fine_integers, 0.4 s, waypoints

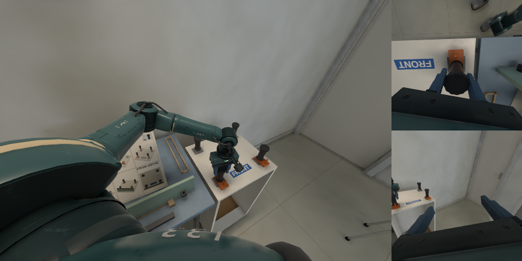R 245 -426 1066, 96 24 -12, 26 -89 38, 110. L 459 139 805, -1 -1 -100, -71 70 0, 46. Base. Head 33 39. Camera 101 46 1333, 65 42 -63, 54 -84 0
24477,-42577,106649,21651,7040,20210,11000,45915,13879,80480,12039,-28917,33,4576,0,0,0,5761,6819

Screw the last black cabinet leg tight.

24502,-42548,106565,21650,7047,20198,11000,46068,14140,80584,-1302,-31428,109,3990,30,-31,-4,5753,6821
